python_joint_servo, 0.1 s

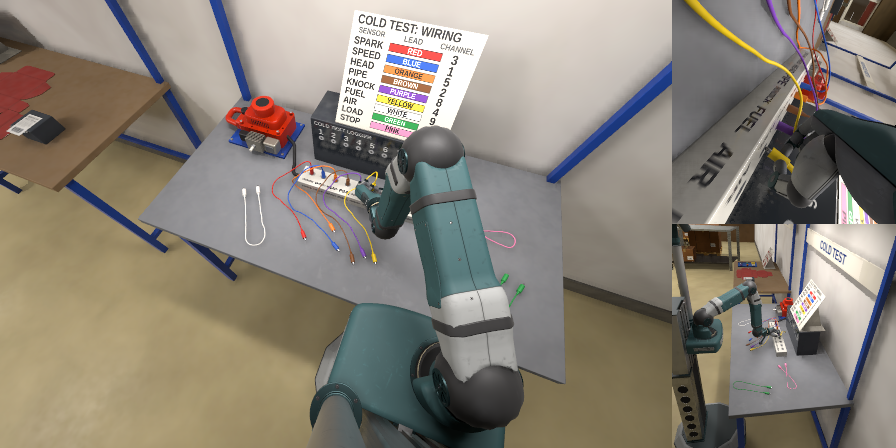R joints -30 63 113 -69 -75, 590 274 72, 92 -14 -38, 16 99 2, 2, tips 18 34 107, 18 56 109, 6 45 63. Torso joints 747. Base. Head 21 61. Camera 0 195 840, 45 17 -88, 35 -94 0
arm.servo_j([-0.525, 1.092, 1.980, -1.207, -1.317])
arm.gripper.move(0.002)
arm.move_thumb(0.018, 0.034, 0.107)
arm.move_index(0.018, 0.056, 0.109)
arm.move_middle(0.006, 0.045, 0.063)
torso.move(0.747)
base.move(0.000, 0.000, 0.000)
head.move(0.361, 1.072)

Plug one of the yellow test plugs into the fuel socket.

arm.servo_j([-0.521, 1.099, 1.971, -1.199, -1.326])
arm.gripper.move(0.000)
arm.move_thumb(0.020, 0.053, 0.096)
arm.move_index(0.022, 0.039, 0.097)
base.move(0.000, 0.000, 0.001)
